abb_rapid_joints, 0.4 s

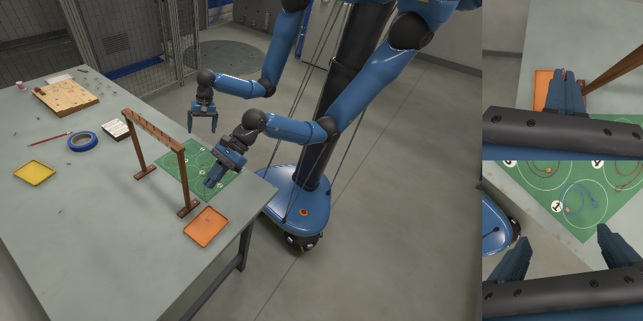R joints 11 6 110 6 -105 108, 496 -272 80, 20 7 -98, 88 -45 15, 94. L joints -19 24 93 -17 -69 -160, 704 65 196, 76 3 -65, 4 -100 0, 4. Torso joints 645. Camera 975 448 771, -50 -49 -71, -74 67 7
T_ROB_R: MoveAbsJ [10.9,6.4,109.7,6.2,-105.5,107.6], vmax, fine, tool0;
T_ROB_R: g_MoveTo 94.0;
T_ROB_L: MoveAbsJ [-19.0,23.6,92.8,-17.1,-69.5,-160.0], vmax, fine, tool0;
T_ROB_L: g_MoveTo 3.6;
Set_torso [644.9];

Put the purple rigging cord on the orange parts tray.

T_ROB_R: MoveAbsJ [10.9,6.3,109.8,6.2,-105.5,107.6], vmax, fine, tool0;
T_ROB_L: MoveAbsJ [-17.6,26.4,77.9,-17.7,-57.5,-157.4], vmax, fine, tool0;
T_ROB_L: g_MoveTo 5.1;
